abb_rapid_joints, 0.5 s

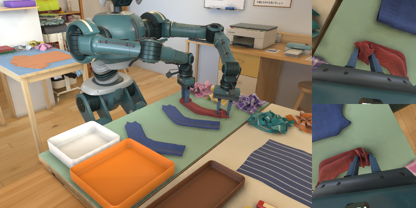R joints 88 -21 -109 80 -91 73 -138, 302 180 15, 4 -2 -100, -87 49 -5, 29. L joints 89 32 -108 79 96 -72 -16, 520 178 15, -6 -3 -100, -88 -48 6, 33. Torso joints 298. Base. Camera 1040 -816 565, -62 66 -42, 73 69 -1
T_ROB_R: MoveAbsJ [88.3,-21.4,-109.3,80.4,-90.7,73.0,-138.1], vmax, fine, tool0;
T_ROB_R: g_MoveTo 29.3;
T_ROB_L: MoveAbsJ [88.5,31.9,-108.4,78.8,96.3,-71.9,-16.0], vmax, fine, tool0;
T_ROB_L: g_MoveTo 32.9;
Set_torso [298.0];
Set_base [0.0,0.0,0.0];

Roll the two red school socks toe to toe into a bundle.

T_ROB_R: MoveAbsJ [88.1,-20.8,-109.4,79.9,-90.4,73.0,-139.2], vmax, fine, tool0;
T_ROB_R: g_MoveTo 17.6;
T_ROB_L: MoveAbsJ [88.4,32.4,-108.5,80.5,95.7,-71.4,-14.7], vmax, fine, tool0;
T_ROB_L: g_MoveTo 19.2;
Set_base [-0.2,-0.2,0.0];
